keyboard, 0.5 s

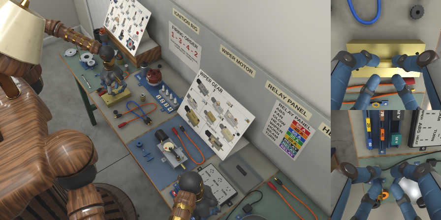R 142 1179 404, 24 97 -1, 96 -24 -17, 30, tips 0 -25 179, 25 0 179, 0 25 179, -25 0 179. L -316 1265 1159, 0 100 0, -17 0 -99, 37, tips 0 28 179, 29 0 179, 0 -29 179, -29 0 179. Base. Camera 1338, -1 78 62, 100 1 0

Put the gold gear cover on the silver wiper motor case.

L> f17
